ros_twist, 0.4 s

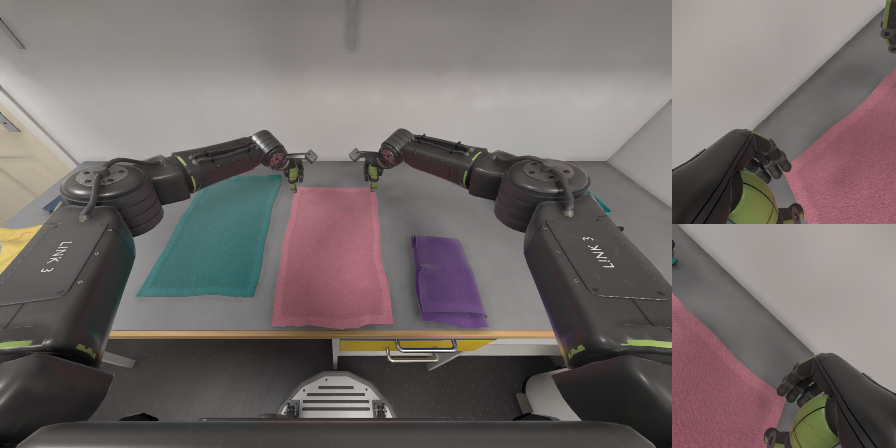R 704 -116 874, 2 2 -100, 99 16 2, 38, tips 15 20 124, 21 73 125, 4 73 126, -12 74 122, -27 75 110. L 693 130 877, 3 -2 -100, -99 15 -3, 37, tips 15 -21 124, 21 -73 125, 4 -73 125, -12 -74 122, -28 -75 109. Base. Head 0 49. Camera 103 0 1351, 66 0 -75, 0 -100 0

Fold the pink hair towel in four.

right_twist: {linear: {x: 0.051, y: -0.006, z: -0.054}, angular: {x: -0.01, y: 0.02, z: -0.14}}
right_gripper: {position: 0.038}
right_thumb: {thumb_x: 0.000, thumb_y: 0.000, thumb_z: 0.000}
right_index: {index_x: 0.000, index_y: 0.000, index_z: 0.000}
right_middle: {middle_x: 0.000, middle_y: 0.000, middle_z: 0.000}
right_ring: {ring_x: 0.000, ring_y: 0.000, ring_z: 0.000}
right_little: {little_x: 0.000, little_y: 0.000, little_z: 0.000}
left_twist: {linear: {x: 0.072, y: -0.002, z: -0.053}, angular: {x: 0.01, y: 0.05, z: 0.14}}
left_gripper: {position: 0.037}
left_thumb: {thumb_x: 0.000, thumb_y: 0.000, thumb_z: 0.000}
left_index: {index_x: 0.000, index_y: 0.000, index_z: 0.000}
left_middle: {middle_x: 0.000, middle_y: 0.000, middle_z: 0.000}
left_ring: {ring_x: 0.000, ring_y: 0.000, ring_z: 0.000}
left_little: {little_x: 0.000, little_y: 0.000, little_z: 0.000}
cmd_vel: {linear: {x: 0.000, y: 0.000}, angular: {z: 0.000}}
head: {pan: 0.00, tilt: 0.00}
